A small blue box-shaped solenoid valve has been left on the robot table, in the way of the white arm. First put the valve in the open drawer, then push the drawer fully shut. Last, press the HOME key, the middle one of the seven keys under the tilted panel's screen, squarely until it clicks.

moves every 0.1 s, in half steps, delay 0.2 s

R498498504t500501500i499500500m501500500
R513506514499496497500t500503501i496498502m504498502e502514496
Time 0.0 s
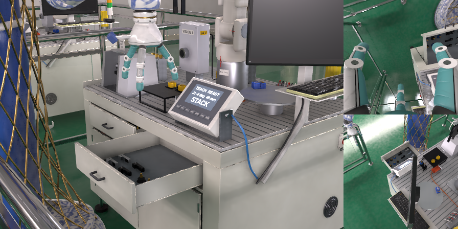C518 R483569535500600500516500599142t500418647i571541647m429541647e433506578

R535522531498488495500t500507502i491495503m509495503e502536496
R560540553498478492500t500502501i497498501m503498501e511554504
R581554572498470487500t500508502i490494503m510494503
R590560586499468486500t500499499i503502499m497502499
R594560595500468484500t500506501i492496502m508496502
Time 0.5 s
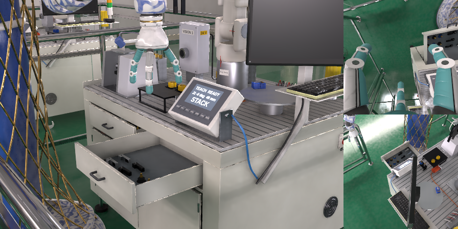C518 R489573540502600499508500600135t500423648i565537649m435537649e434510577

R591556600499470481500t500500498i503502497m497502497
R590552607501472478500t500502498i502501497m498501497
R582548612502474476500t500502498i504502497m496502497
R578542620506476473500t500504499i500499498m500499498
R573536625507478472500t500504500i497498499m503498499
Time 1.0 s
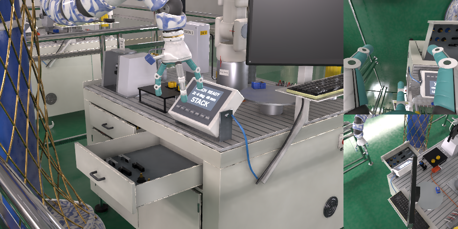C518 R508585559514599501487501599130t500427647i563537648m437537648e438523585

R566530632509482471500t500504500i497498500m503498500
R558522635510486469500i496498500m504498500
R553512641514490467500i495498500m505498500e469558540
R540504643518492464500t500501500i496498500m504498500
R529498646520496463500t500503500i496497500m504497500
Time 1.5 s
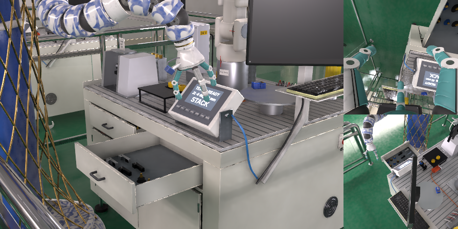C518 R523592584531595508474501597120t500433647i559534647m441534647e438535593

R521488649521500461500t500507500i496497500m504497500
R511482650524504461500t500497500i496497500m504497500
R507476650526506462500i495498500m505498500
R506472652527508463500i495498500m505498500
R507472650527510463500i495498500m505498500
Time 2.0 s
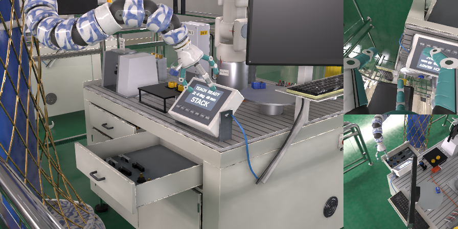C518 R529590616555581521473494596109t500434647i552530647m448530647e426550603

R511470650526512464500i496497500m504497500
R515474650526512469500i496497500m504497500
R524472650525512471500i496497500m504497500
R529478646523514474500i495497500m505497500
R536480646521516478500i495497500m505498500
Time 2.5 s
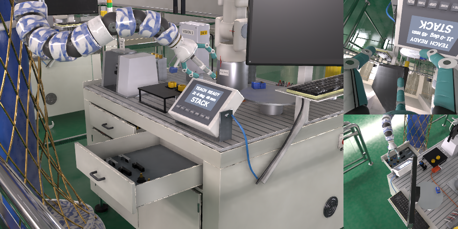C518 R532585642572564528477484596101t500432647i546527646m454527646e419559615

R544478643520516481500i496498500m505498500
R552480643518516485500i496498500m504497500
R557482641517518489500i496498500m504497500
R563484638516518493500i496498500m504497500
R570488634515520497500i496498500m504498500
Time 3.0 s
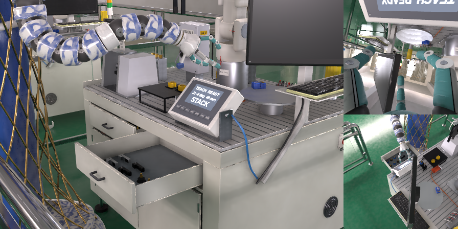C518 R541581670582550527485473595092t500432647i540523646m460523646e421567636

R576490631513520501500i496497500m504498500
R580492629513520505500t500514500i494497499m506497499e574482655
R585492627511520509500t500523500i485491496m515491496
R589492624510520510500t500517500i499500500m501500500
R592490624509520512500t500512499m496502501
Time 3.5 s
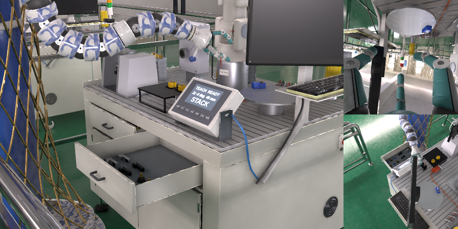C518 R556579696586547521497463593075t500440647i533519646m467519646e433568664

R592488619509518512500t500502499i503502501m496502501
R589484613508516514500t500509498i490494497m510494497
R584480605507512513500t500505501i502501501m498501501
R579478596504508514500t500504501
R575474592504506514500t500502501
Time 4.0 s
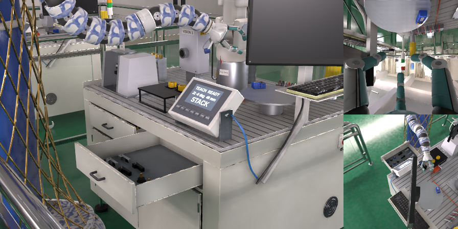C518 R574578719584552514512457590054t500458645i527516645m473516645e451558691

R569470582501502514500t500501500
R562468570500498516500m499501500
R558460564498494515500
R551460558497490514500
R542452548495484513500
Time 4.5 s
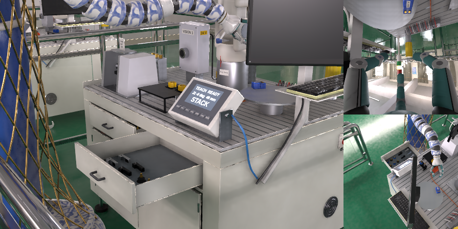C518 R589573737579560513518457589062t500461647i534520647m466519647e468541705

R529454534494484511500
R514472519
hold
hold
hold
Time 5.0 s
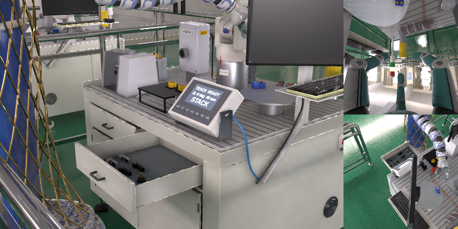C518 R596566745574565517513461591063t500461647i534520647m466520647e481525709

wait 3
R497496501
hold
hold
R497498501
hold
hold
